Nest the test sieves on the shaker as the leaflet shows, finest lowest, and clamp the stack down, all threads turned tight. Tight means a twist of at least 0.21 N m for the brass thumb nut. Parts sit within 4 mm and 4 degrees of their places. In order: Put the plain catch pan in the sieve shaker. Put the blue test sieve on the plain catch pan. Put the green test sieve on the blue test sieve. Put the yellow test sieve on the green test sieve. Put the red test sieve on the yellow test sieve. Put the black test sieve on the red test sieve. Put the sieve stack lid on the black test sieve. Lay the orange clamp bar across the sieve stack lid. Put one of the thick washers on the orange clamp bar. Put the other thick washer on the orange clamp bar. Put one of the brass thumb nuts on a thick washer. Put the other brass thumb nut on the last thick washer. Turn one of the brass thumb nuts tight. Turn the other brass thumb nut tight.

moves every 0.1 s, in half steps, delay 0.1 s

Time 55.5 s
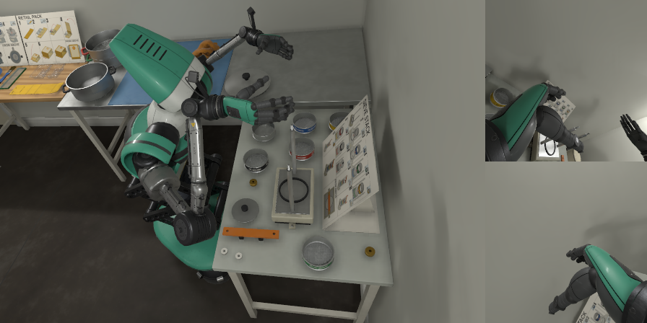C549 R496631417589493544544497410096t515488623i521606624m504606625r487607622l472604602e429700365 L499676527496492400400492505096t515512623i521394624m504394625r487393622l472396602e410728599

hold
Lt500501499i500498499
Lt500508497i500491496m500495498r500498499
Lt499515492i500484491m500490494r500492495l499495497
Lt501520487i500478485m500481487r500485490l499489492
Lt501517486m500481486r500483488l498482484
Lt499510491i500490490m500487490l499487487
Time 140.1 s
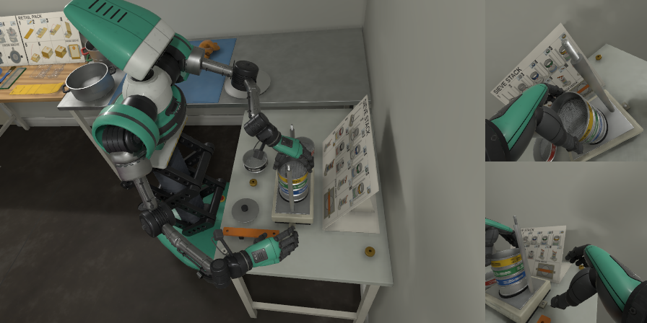C549 R486732371538558572590458487084t515497624i521596625m504596625r488596621l473596606e386731392 L503729429500600500402500519096t514514622i521393623m504394625r488399622l472399604e468691518

Lt500480504
Lt500490502i499507502m500503500r500502500
Lt500501500i500501500m501500500r500500499
L498498501i500499499m500499500r500499500l500499499
L500496500t500501500i500499499m500498500r500498500l500498498
L500494500t500501500i500498499m500497499l500497498
L500494500t500502499i500497498m500497498r500496500l500496498
L498484501t500508496i500491495m500492495r500489496l500491494
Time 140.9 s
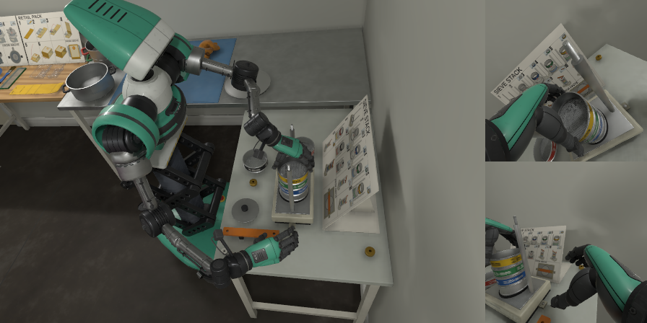C549 R486732371538558572590458487084t515497624i521596625m504596625r488596621l473596606e386731392 L503728429500600500402500519096t514517621i521390622m504391624r488396622l472395602e468691518

L498466501t501510494i500488492m500489493r500490495l500490493
L499442504t501506495i500491494m500492495r500492495l500492494
L501426512500502500500t501502498i500497498r500493496
L505412528t498499500i500502502r500495497
L510404545500502500500t500499500l500499499e516458529
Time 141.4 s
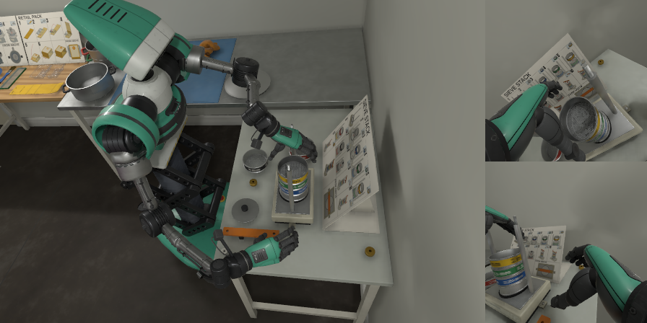C549 R486732370538558572590458487084t515497624i521596625m504596625r488596621l473596606e386731392 L503714431500600500402500520096t515525616i521380616m504381618r487382615l472385595e470686519

L516414566500504500500e518456551
L523440585500506500500e515468577
L526488595501506502500
L528536594501506502500
L526574586501506502500
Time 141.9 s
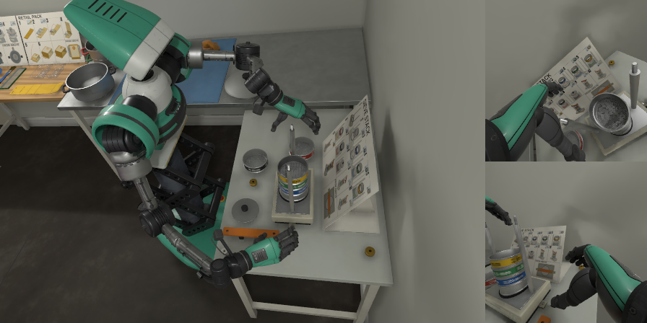C549 R486732371538558572590458487084t515497624i521596625m504596625r488596621l473596606e386731392 L509704451500600500403500524096t515524616i521382617m504381618r487381614l472386595e473682538

L524586581500506500500
L523590577502508499500
L523590577502508499500e468528581
L520594573500510500500e467524575
L516596568500512500500
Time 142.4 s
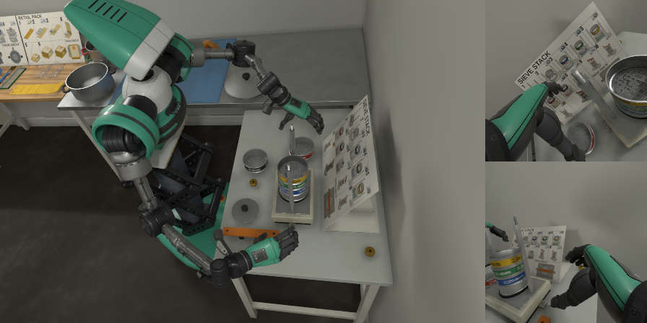C549 R486732371538558572590458487084t515497624i521596625m504596625r488596621l473596606e386731392 L515727471500600500405500531096t515524616i521382617m504381618r487381614l472386595e466691559

L510602559500514500500
L508602552500516500500
L504594545500516500500
L501578535500514500500
L498556523498510501500
